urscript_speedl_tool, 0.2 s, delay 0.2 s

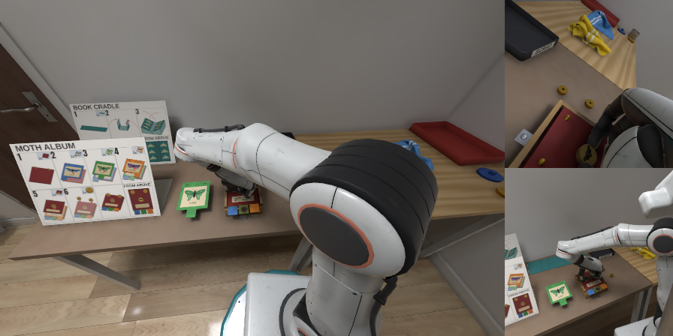R -36 538 413, -1 100 1, 100 1 10, 12, tips 24 41 154, 25 86 156, 9 62 91, -14 58 81, -31 59 73. Base. Camera 594, 0 70 71, 100 0 0

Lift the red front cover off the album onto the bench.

speedl(in_tool([-0.004, 0.002, -0.036, 0.00, 0.00, 0.00]), a=5)
rq_move(255)
set_thumb([-0.002, -0.014, 0.005])
set_index([0.000, 0.013, 0.006])
set_middle([0.000, 0.000, 0.000])
set_ring([0.000, 0.000, 0.000])
set_little([0.000, 0.000, 0.000])
set_base([0.000, 0.000, 0.00])
